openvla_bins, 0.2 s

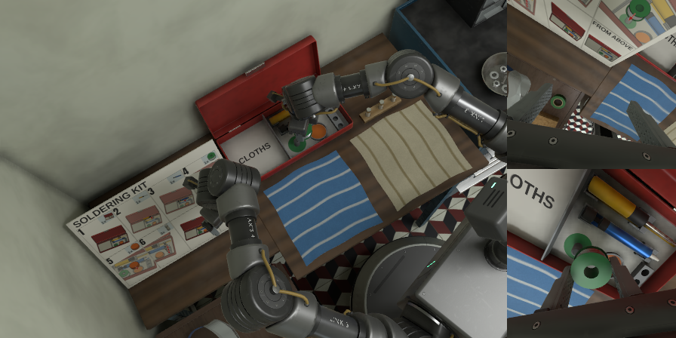R 143 -117 1462, 13 33 94, 26 -92 29, 52. L -55 109 1255, 13 33 94, 66 -73 16, 110. Base. Camera 1428, -13 -33 -94

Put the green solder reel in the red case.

117 140 131 128 128 128 107 128 128 128 128 128 128 255 128 128 128
